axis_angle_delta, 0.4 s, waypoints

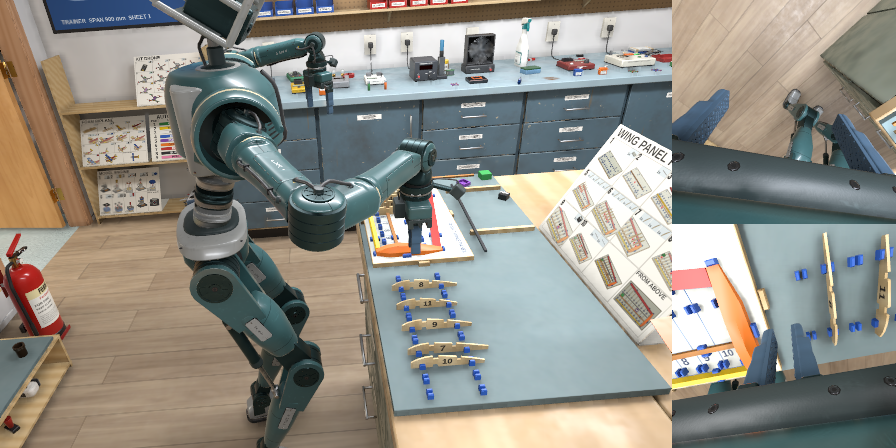R 383 -329 86, 0 0 -100, -18 -98 -1, 17. L 332 445 193, 0 1 -100, 40 -92 -1, 110. Base. Camera 60 -1142 637, 16 86 -49, 97 -22 -6

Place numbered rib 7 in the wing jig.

right position: -2.4 -15.0 0.0; rotation: -0.76 0.62 -0.20 0.3
base: 0.0 0.0 0.0
